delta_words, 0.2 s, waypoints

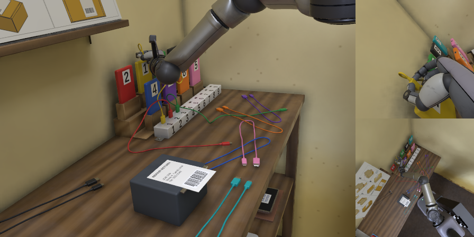R -136 194 1047, -83 -8 54, 54 5 84, 0, tips 15 30 90, 16 48 91, 5 38 53, -8 36 47. Base. Camera 419, -3 38 93, 100 8 0

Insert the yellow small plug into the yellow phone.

R left 2 down 6 near 1 tipaway 2 tipright 2 open 1t503521487i505481486m500500500r500500501
